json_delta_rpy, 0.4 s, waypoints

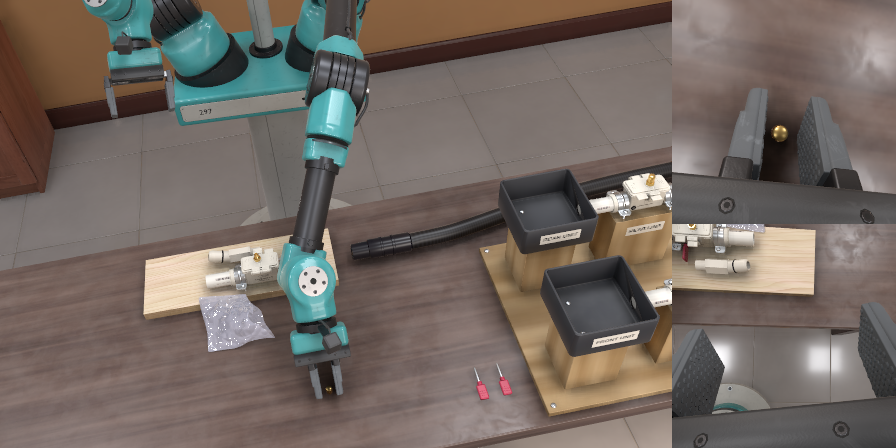R 489 -211 309, 70 3 -71, 22 -96 18, 94. L 961 69 22, 70 5 -71, 7 -100 0, 24. Camera 1591 115 1085, -69 0 -73, 10 99 -9

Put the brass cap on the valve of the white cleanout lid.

{"left": {"position": {"x": 0.9, "y": -0.2, "z": 2.0}, "grip": 0.11}}
